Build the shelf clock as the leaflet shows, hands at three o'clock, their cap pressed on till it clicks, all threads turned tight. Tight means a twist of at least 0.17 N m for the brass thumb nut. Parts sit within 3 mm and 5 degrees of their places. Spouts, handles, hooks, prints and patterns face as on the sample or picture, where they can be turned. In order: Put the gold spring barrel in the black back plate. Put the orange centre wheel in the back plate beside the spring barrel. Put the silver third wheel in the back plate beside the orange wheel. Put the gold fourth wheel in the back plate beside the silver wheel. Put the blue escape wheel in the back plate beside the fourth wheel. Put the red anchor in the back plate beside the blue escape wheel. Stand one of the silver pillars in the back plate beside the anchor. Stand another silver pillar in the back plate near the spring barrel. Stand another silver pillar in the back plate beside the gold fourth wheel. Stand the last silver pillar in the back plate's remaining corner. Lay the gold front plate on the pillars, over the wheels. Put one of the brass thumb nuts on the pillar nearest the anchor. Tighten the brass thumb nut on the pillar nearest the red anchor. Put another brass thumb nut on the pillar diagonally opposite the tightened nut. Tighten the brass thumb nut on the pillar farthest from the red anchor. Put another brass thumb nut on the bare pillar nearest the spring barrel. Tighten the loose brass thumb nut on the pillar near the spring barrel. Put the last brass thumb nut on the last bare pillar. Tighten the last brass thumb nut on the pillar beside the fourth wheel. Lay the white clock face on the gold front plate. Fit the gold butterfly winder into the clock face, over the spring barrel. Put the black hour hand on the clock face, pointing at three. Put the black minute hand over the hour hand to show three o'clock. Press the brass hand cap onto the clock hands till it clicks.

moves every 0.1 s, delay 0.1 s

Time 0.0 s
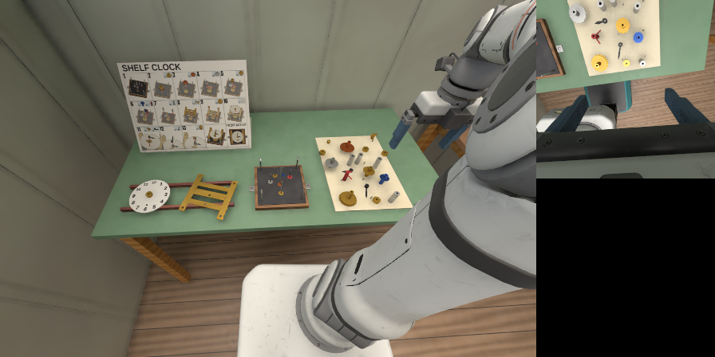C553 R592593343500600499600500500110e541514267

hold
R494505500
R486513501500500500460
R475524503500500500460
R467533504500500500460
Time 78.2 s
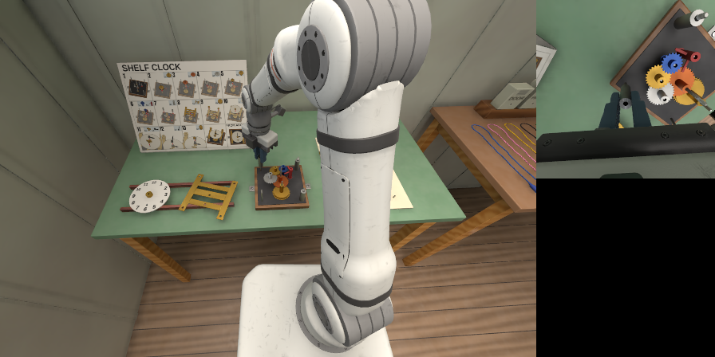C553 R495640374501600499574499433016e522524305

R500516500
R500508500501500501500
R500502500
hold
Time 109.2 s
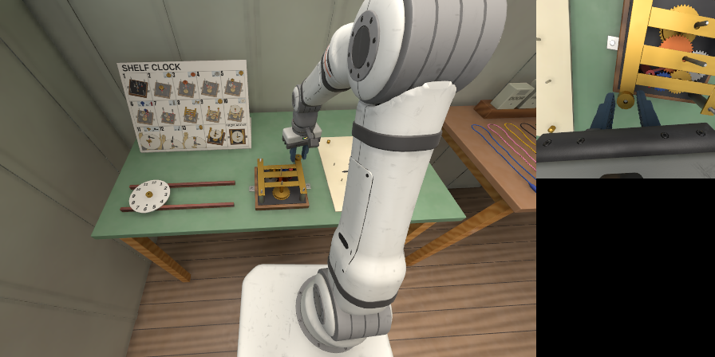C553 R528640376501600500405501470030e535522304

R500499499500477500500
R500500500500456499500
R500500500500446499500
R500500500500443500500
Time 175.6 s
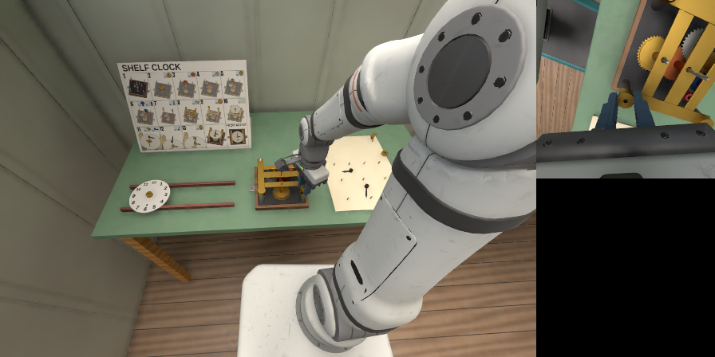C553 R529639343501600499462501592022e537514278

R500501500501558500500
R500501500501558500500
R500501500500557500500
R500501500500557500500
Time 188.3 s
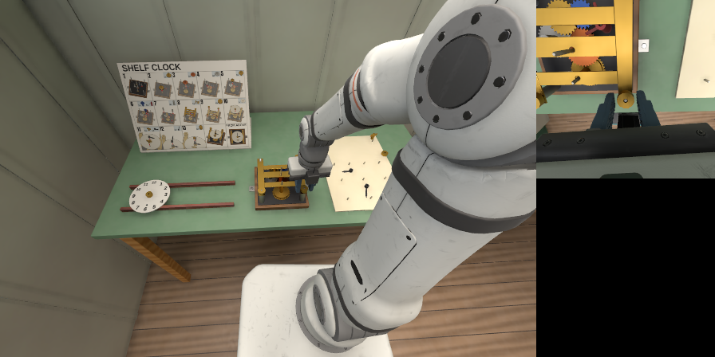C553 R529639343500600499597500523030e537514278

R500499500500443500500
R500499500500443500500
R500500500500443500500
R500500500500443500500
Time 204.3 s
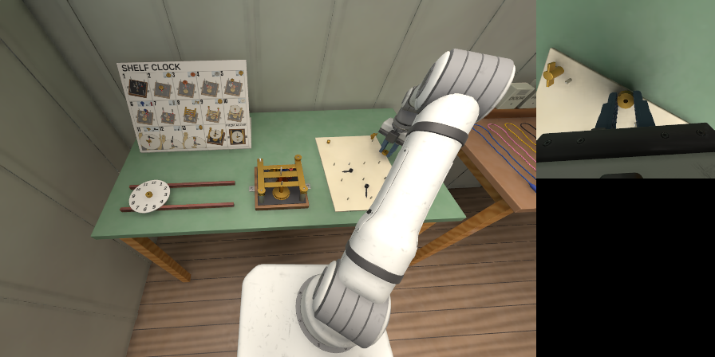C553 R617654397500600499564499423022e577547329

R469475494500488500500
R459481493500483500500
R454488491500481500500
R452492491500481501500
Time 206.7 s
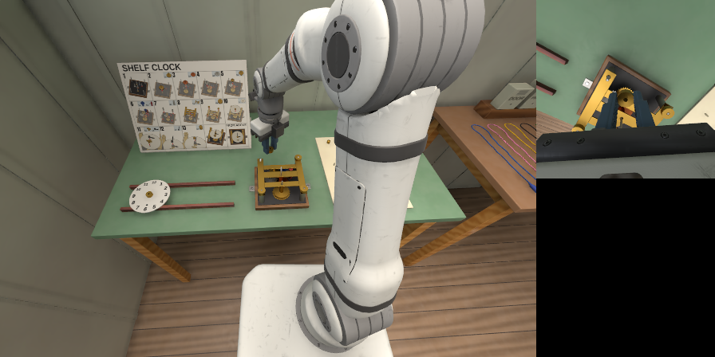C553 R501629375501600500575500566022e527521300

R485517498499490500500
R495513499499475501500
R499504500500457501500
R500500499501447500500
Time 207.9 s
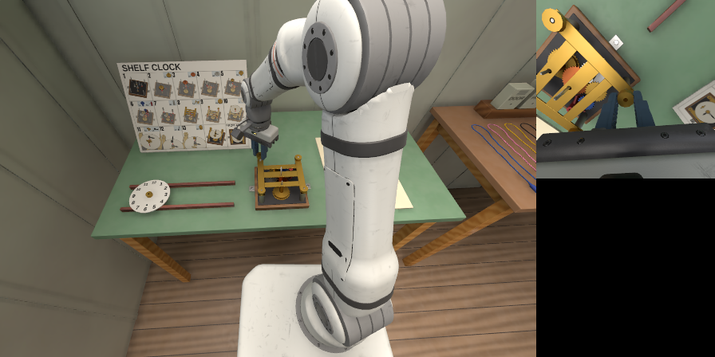C553 R495634374500600499411501546022e523523303

R500500500500448500500
R500499500500467500500
R500499500500488500500
R500500500500498500500
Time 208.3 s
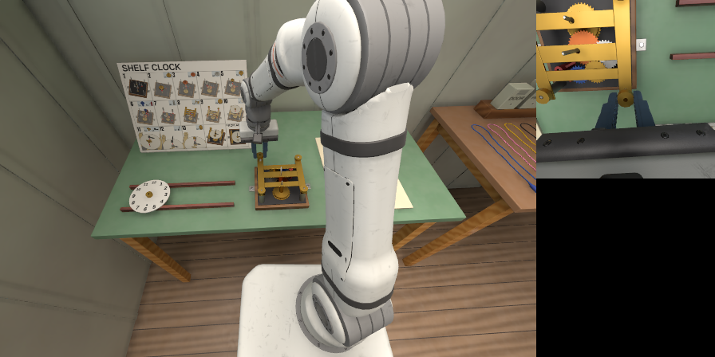C553 R495634374501600499401501488022e523523303

hold
hold
R501503500
R501507500501500500500
R500510500
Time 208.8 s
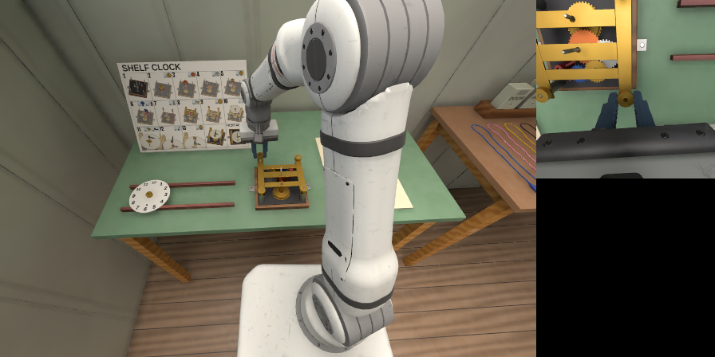C553 R495635374501600499401501488022e523523303

R500510499
R500506499
hold
hold
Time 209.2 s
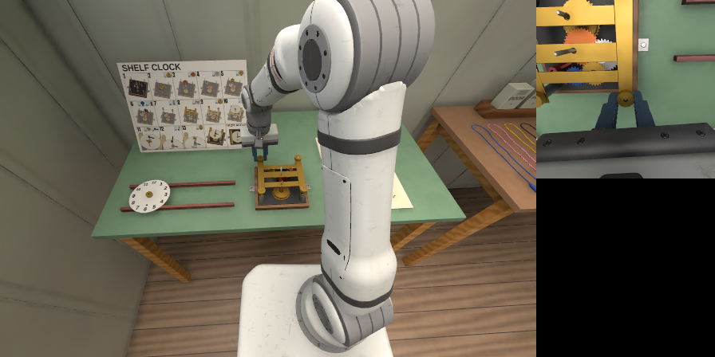C553 R495639374501600500401501488022e523523304

R500501499500523500500
R500501499500546501500
R500501499500556501500
R500501499500557501500
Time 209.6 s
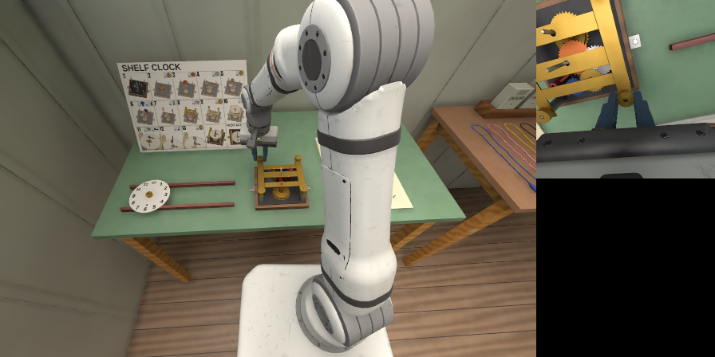C553 R495639374501600500402501519022e523523305

R500501499500557501500
R500501499500557501500
R500501499500558501500
R500501499500558501500
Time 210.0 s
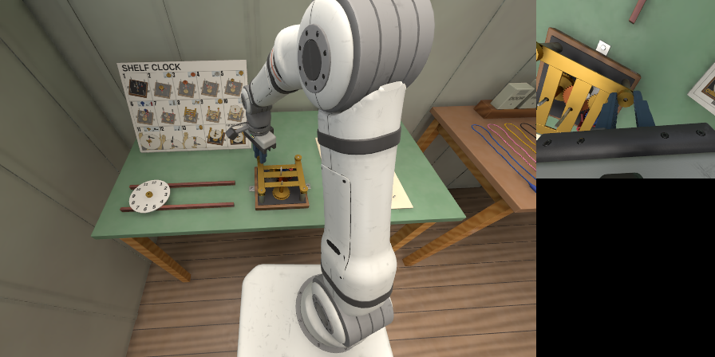C553 R495639374501600500448500585022e523523305

R500501499500557501500
R500501499500557501500
R500501499500557501500
R500501499500557501500
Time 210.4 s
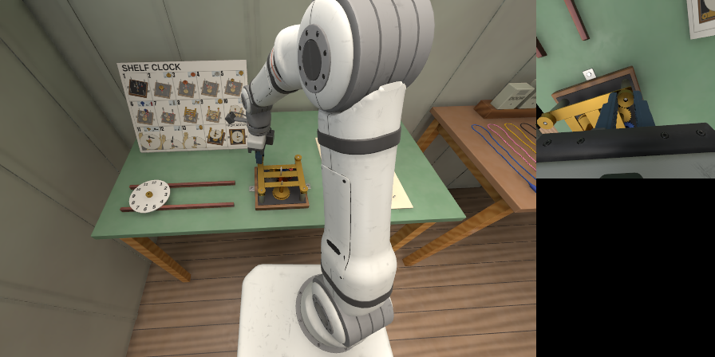C553 R495639374501600500528500596022e523524305

R500501499500558501500
R500501499500558501500
R500500499499557501500
R500500499499557501500
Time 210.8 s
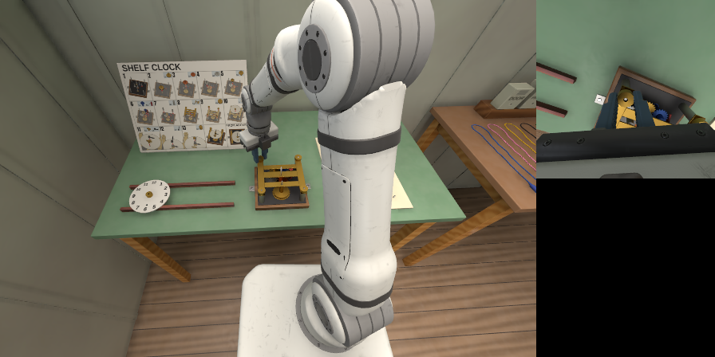C553 R495639374501600500590499543022e523523305

R500500499500557501500
R500500499500557501500
R500500499500557501500
R500500499500557501500
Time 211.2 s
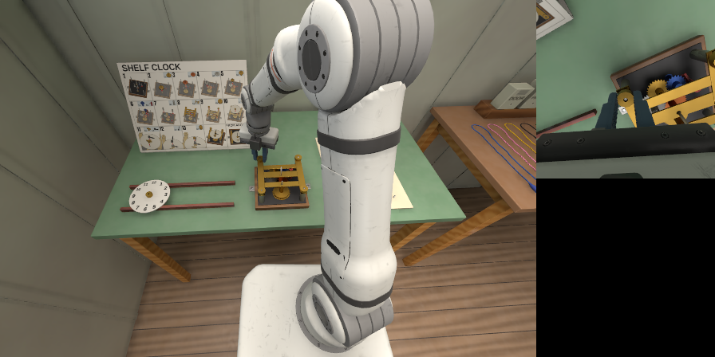C553 R495639374501600500593499463022e523524305

R500500499500557501500
R500500499500557501500
R500500499500557501500
R500500499500557501500
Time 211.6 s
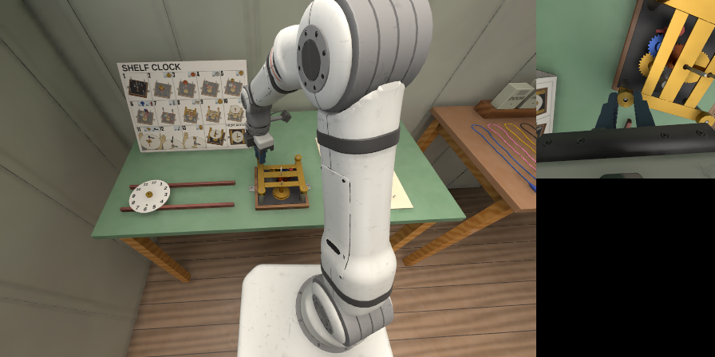C553 R495639374501600499535499406022e522524305

R500500499500556501500
R500500499500556501500
R500500499500557500500
R500500499500553500500
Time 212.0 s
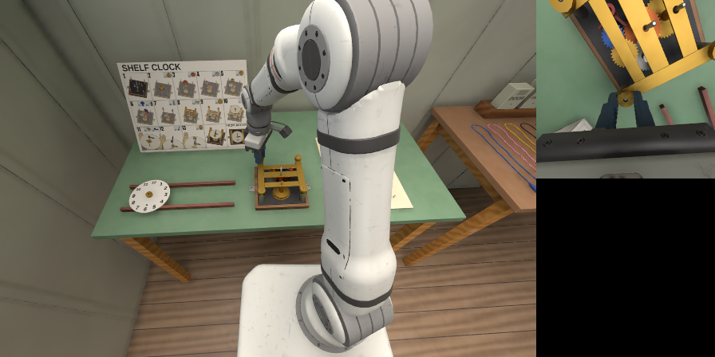C553 R495639374500600499455500411022e523524305

R500500499500534500500
R500500499500513500500
hold
hold
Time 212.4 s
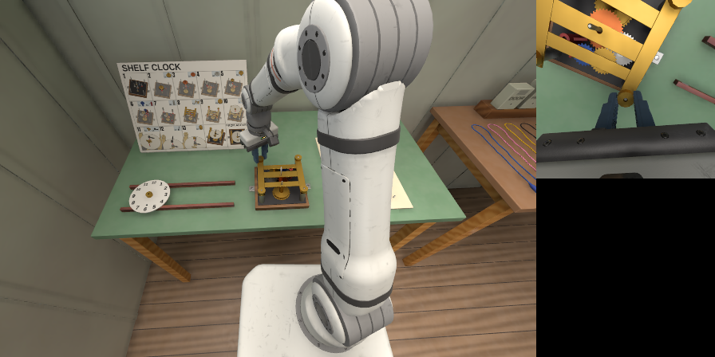C553 R495639374500600499417500445022e523524305

R500500499500500500510
R500500499500500500509
hold
R500500500
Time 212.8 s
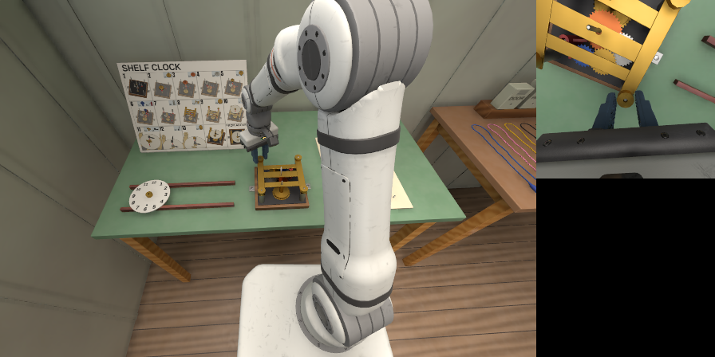C553 R495639374501600499416500445031e523524305

R500500501500496500500
R500500500500476500500
R500500500500455500500
R500499500500445500500
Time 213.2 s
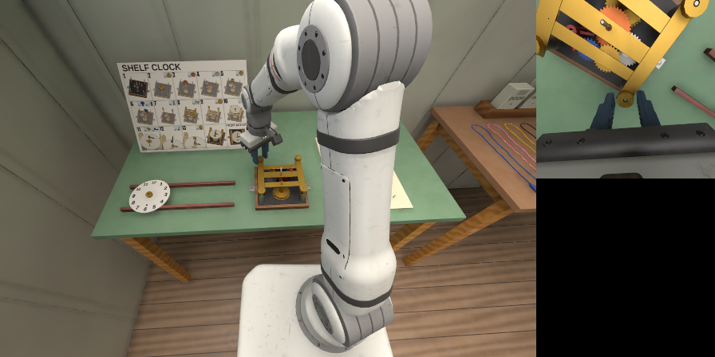C553 R495639374501600499431500427031e523524305

R500499500500444500500
R500500500500443500500
R500500500500443500500
R500500500500443500500
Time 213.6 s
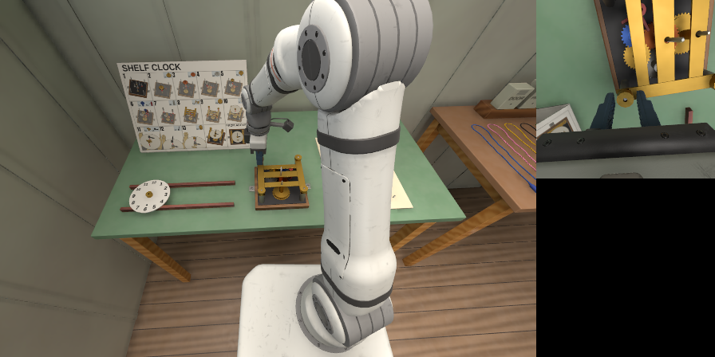C553 R495639374501600499507499400031e523524305

R500500500500443500500
R501500500500443500500
R501500500500443500500
R500499500500443500500
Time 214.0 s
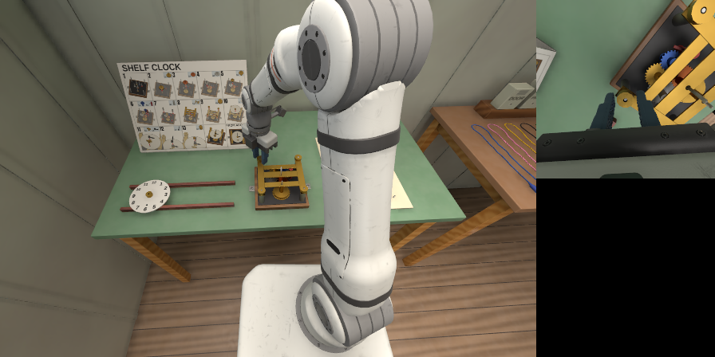C553 R495639374500600500579499438031e523524305

R500499500500443500500
R500500500500443500500
R500500500500443500500
R500500499500443499500
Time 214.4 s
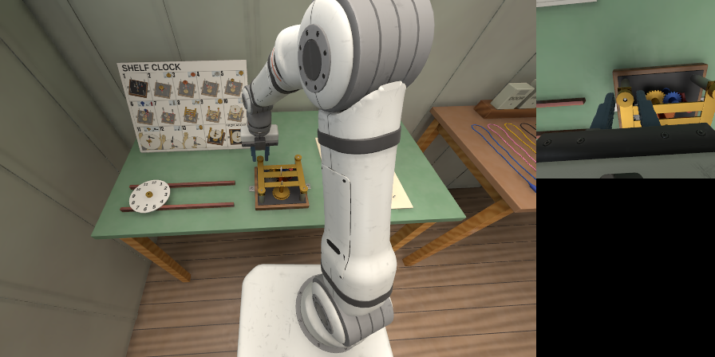C553 R495639374500600500599500517031e523524305

R500500500500443499500
R500500500500443500500
R500500500500443500500
R500500500500443500500
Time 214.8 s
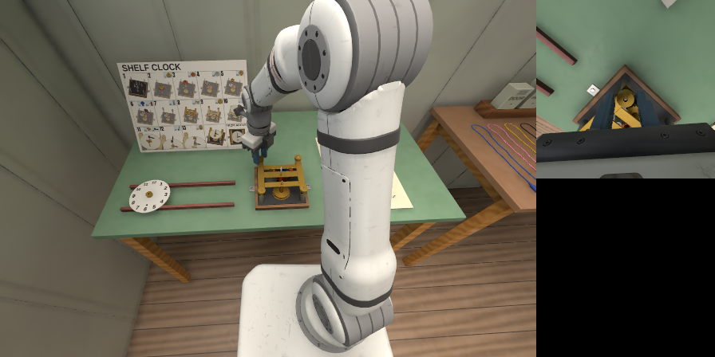C553 R495639374500600499553500585031e523524305

R500500500500443500500
R500500500500443500500
R500499499500443500500
R500499500500443500500
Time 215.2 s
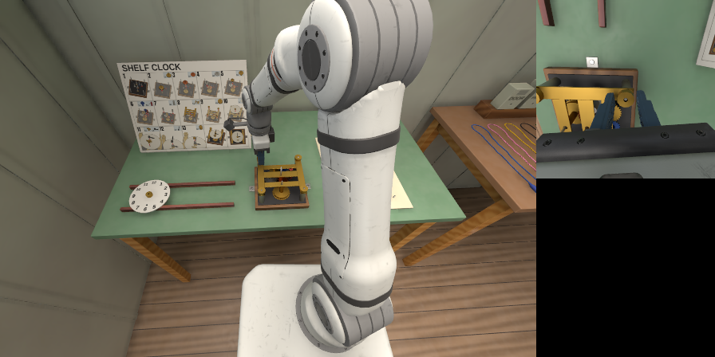C553 R495639374500600499473501596031e523524305

R500500500501443500500
R500500500501443500500
R500500499500443500500
R500500500500443500500
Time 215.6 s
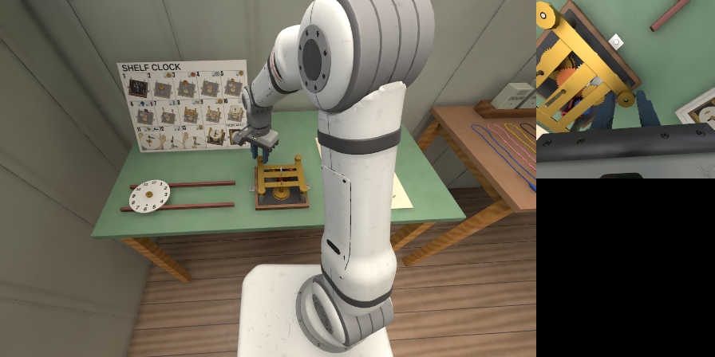C553 R495639374500600500410500544031e523524305

R500500501500447500500
R500499500500466500500
R500500500500487500500
hold
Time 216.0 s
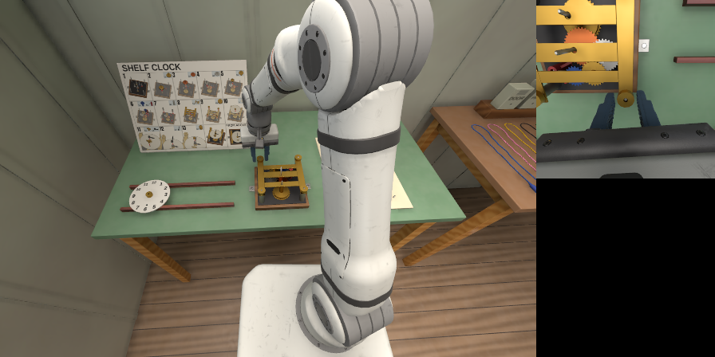C553 R495639374500600499401500484031e523524305

R500500500500500500492
hold
hold
R500500500500501500492
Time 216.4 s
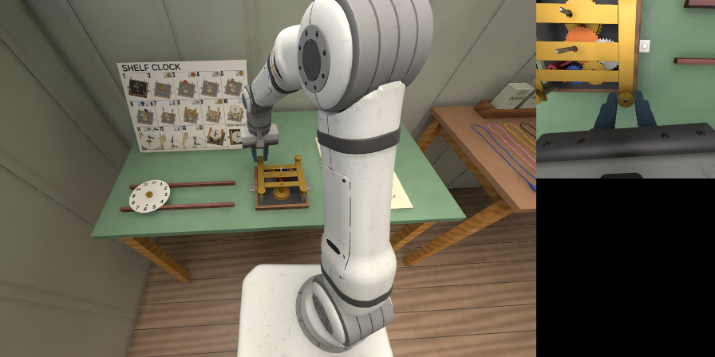C553 R495639374500600499401500484024e523524305

hold
hold
R500500500500503500500
R500500500500523500500
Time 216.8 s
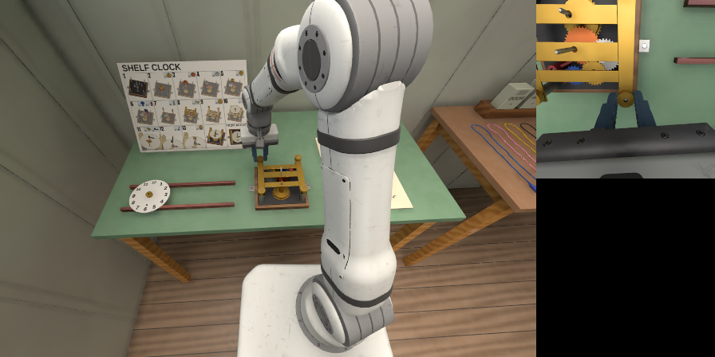C553 R495639374500600499401500485023e523524305

R500500500500544500500
R500500500500555500500
R500500500500557500500
R500499500500557500500
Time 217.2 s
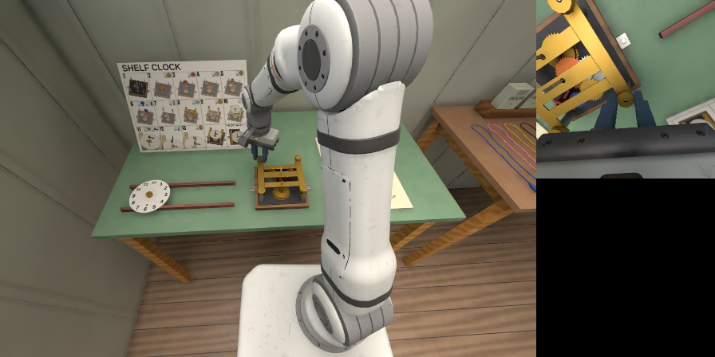C553 R495639374500600500411500546023e523524305

R500499500500557500500
R500499500500557500500
R501499500500557500500
R501499500500557500500
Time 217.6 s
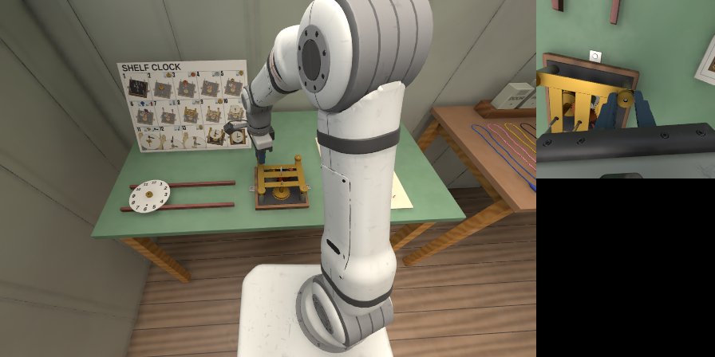C553 R495639374501600500475500597023e523524305

R501499499500557500500
R501499499500557500500
R501499499500557501500
R501499499500557501500
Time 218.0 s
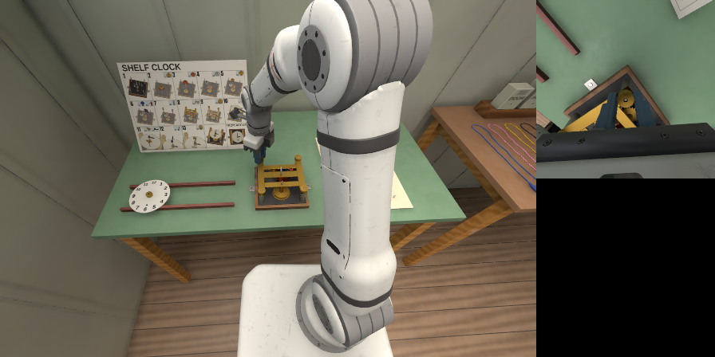C553 R495639374501600500555500584023e523524305

R501499499500557500500
R500499499499557500500
R500499499499557500500
R500499499500557500500
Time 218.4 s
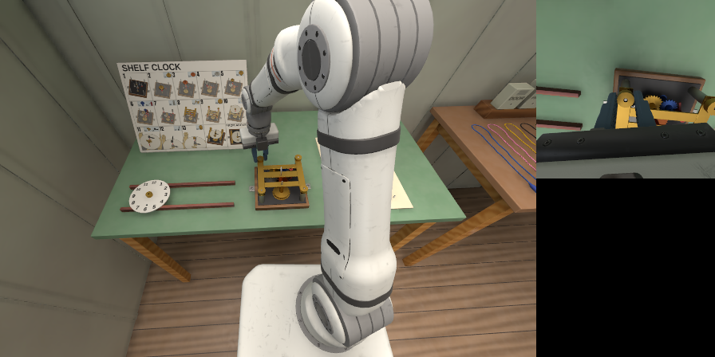C553 R495639374501600500599499515023e523524305

R500499499500557500500
R500499499500557501500
R500499499500557501500
R500499499500557501500
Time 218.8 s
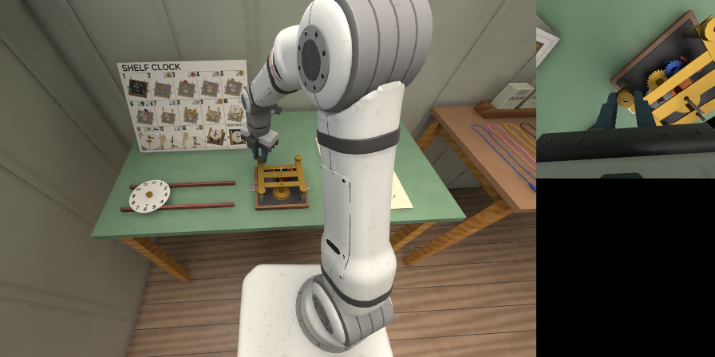C553 R495639374501600500578499437023e523524305

R500499499500557501500
R500499499500557501500
R500499499500557500500
R500499499500558500500
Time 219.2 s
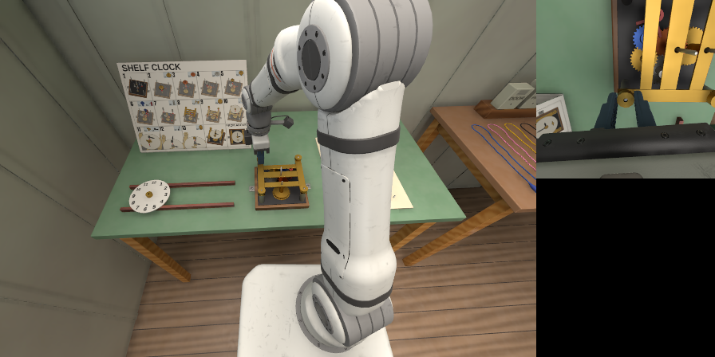C553 R495639374501600499505499400023e523524305

R500499499500558500500
R500499499500557500500
R500499500500553500500
R500499500500534500500
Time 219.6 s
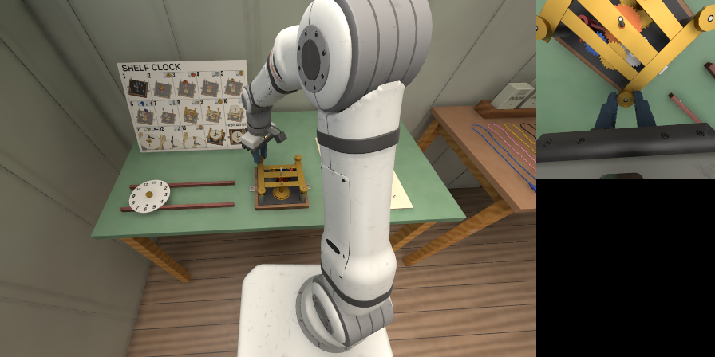C553 R495639374501600499430500429023e522524305

hold
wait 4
R500498499
hold
hold
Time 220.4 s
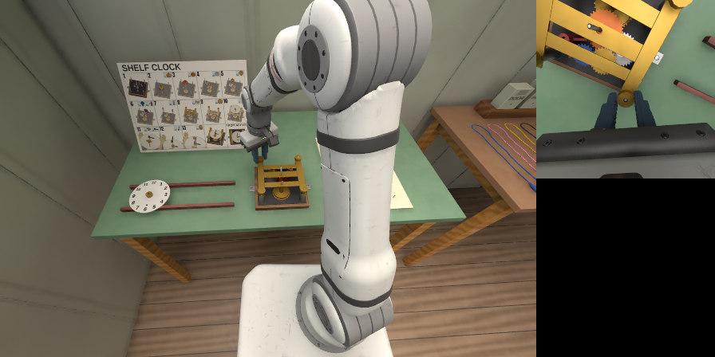C553 R495639374501600499417500444023e523524305

R500498499500500500510
R500498499500500500507
hold
hold
R500500501500488500500
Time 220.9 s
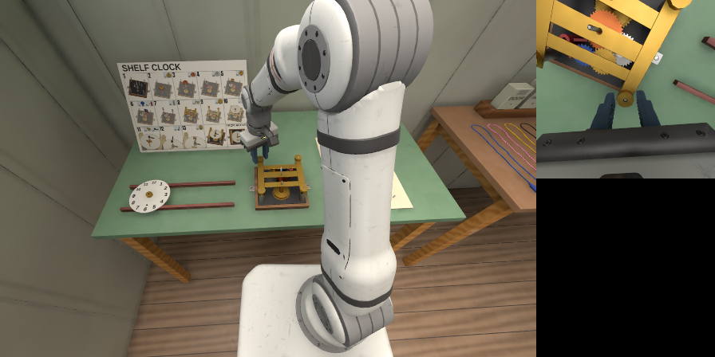C553 R495639374501600499417500444030e523524305

R500500500500466500500
R501500500500449500500
R500500500500444500500
R500500500500443500500
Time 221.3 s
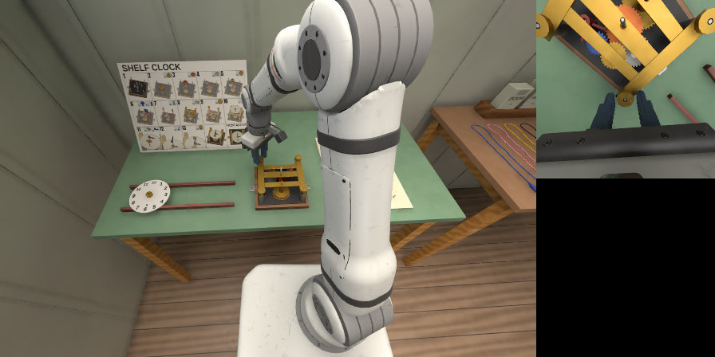C553 R495639374501600499447500415030e523524305

R500500500500443500500
R500500500500443500500
R500500500500443500500
R500500500500443500500
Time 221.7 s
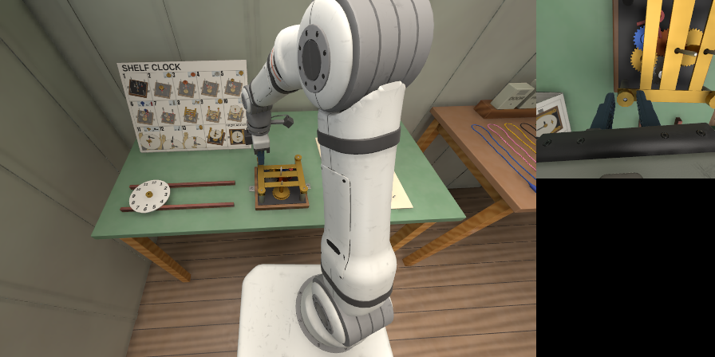C553 R495639374501600500528499404030e523524305

R500499499500443500500
R500499500500443500500
R500500500500443500500
R500500500500443500500
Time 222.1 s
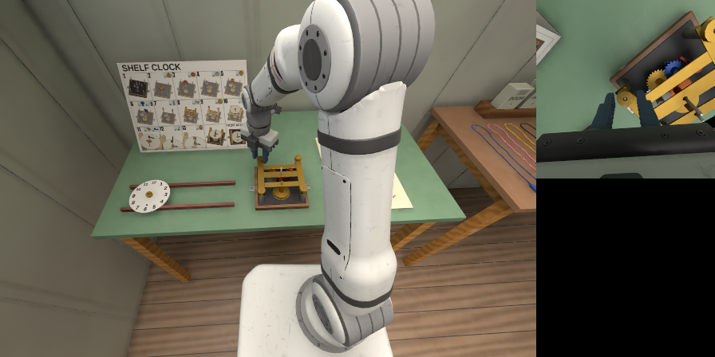C553 R495639374500600500590500456030e523523305

R501500500500443499500
R500499500500443499500
R500500500500443500500
R500500500500443500500
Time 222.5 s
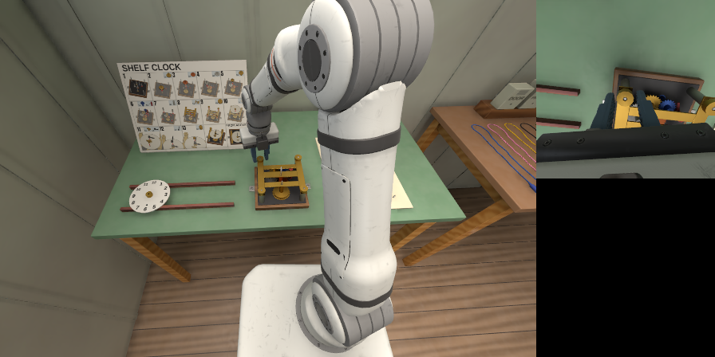C553 R495639374501600500593499537030e523524305

R500500500500443500500
R500499500500443500500
R500500500500443500500
R500500500500443500500
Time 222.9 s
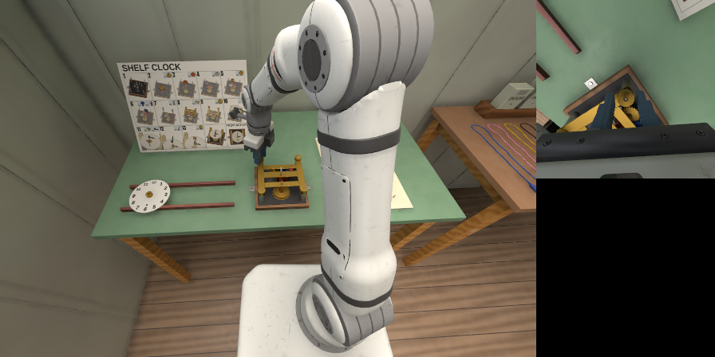C553 R495639374500600499534500594030e523524305

R500500500500443500500
R500500499501443500500
R500500499501443500500
R500499500500443500500
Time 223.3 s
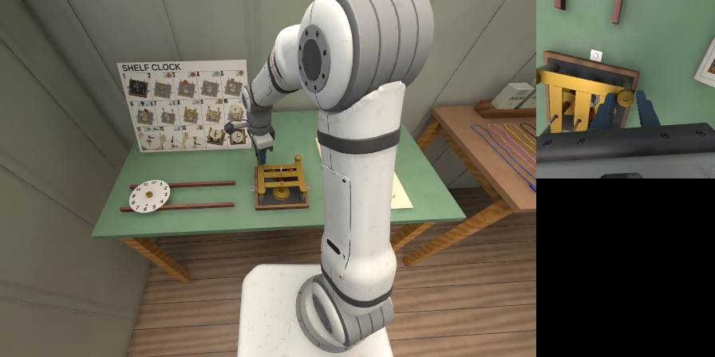C553 R495639374500600500453500589030e523524305

R500499501500443499500
R500500500500443500500
R500500499500443500500
R501500500500456500500
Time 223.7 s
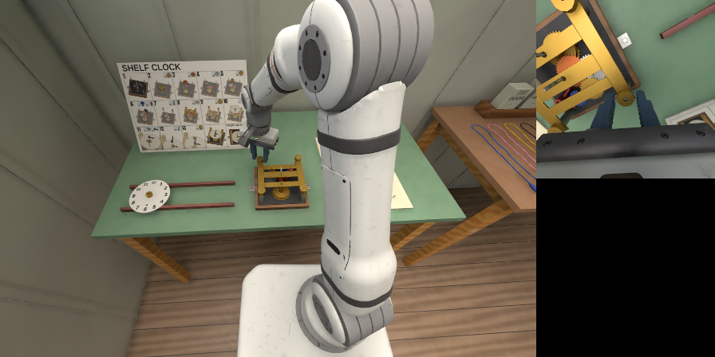C553 R495639374500600499403500525030e523524305

R500500500500478500500
R500500500500494500500
hold
R500500500500500500492
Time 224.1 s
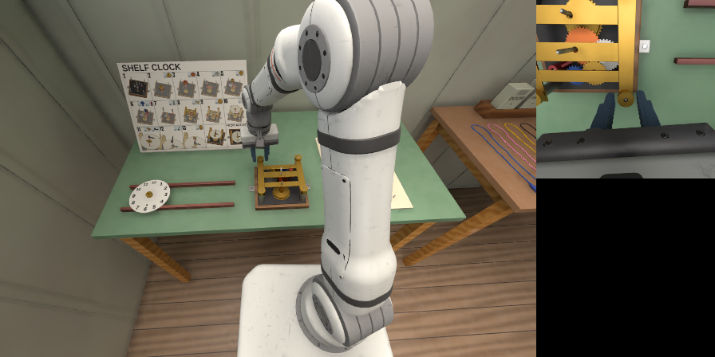C553 R495639374500600499401500484030e523524305

hold
hold
R500499500500500500492
hold
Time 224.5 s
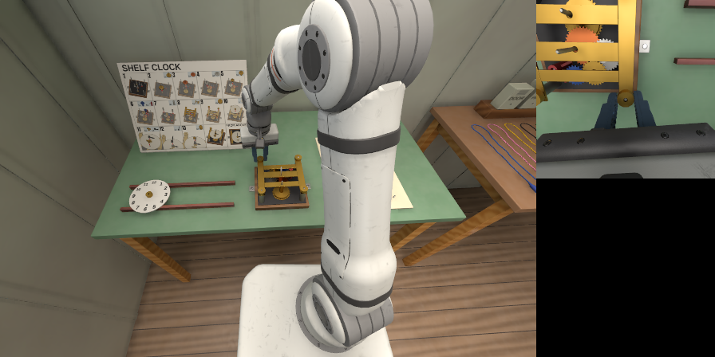C553 R495639374500600499401500484023e523524305

hold
R500499500501513500500
R500499500500535500500
R500499500500551500500
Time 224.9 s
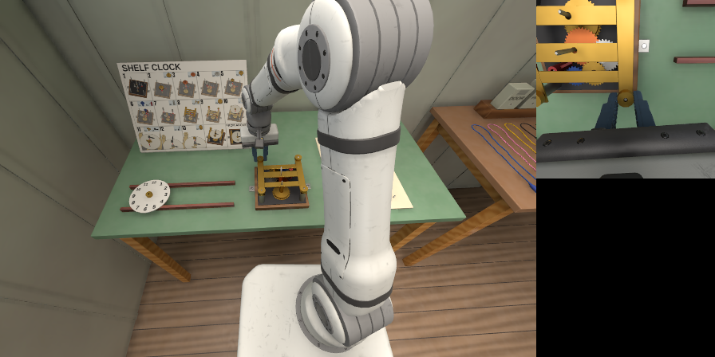C553 R495639374500600500400500491022e523524305

R500499500500556500500
R501499500500557500500
R501499500500557500500
R501499500500557500500
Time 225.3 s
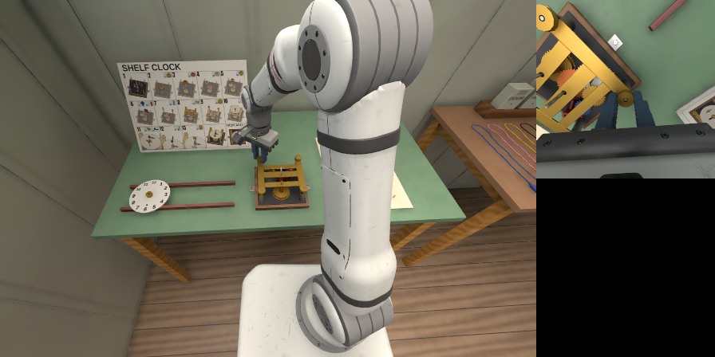C553 R495639374500600499423501564022e523524305

R501499500500557500500
R501499500500557500500
R501499499500557500500
R501499499500557500500
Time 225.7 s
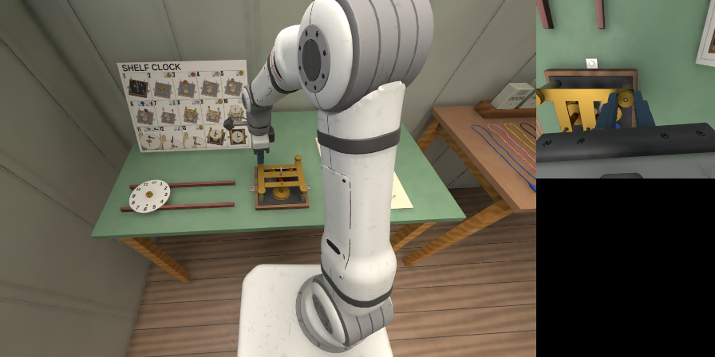C553 R495639374500600500496500600022e523524305

R501499499500557500500
R501499499500557500500
R501499499500557500500
R501499499499557500500
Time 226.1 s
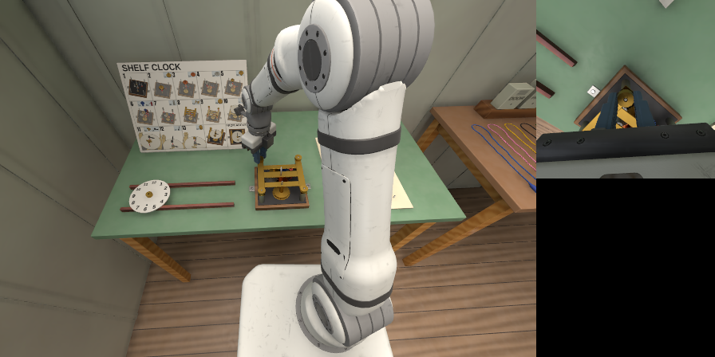C553 R495639374500600500571500570022e523523305

R501499499499557500500
R501499499500557500500
R501499499500557500500
R500499499500557501500
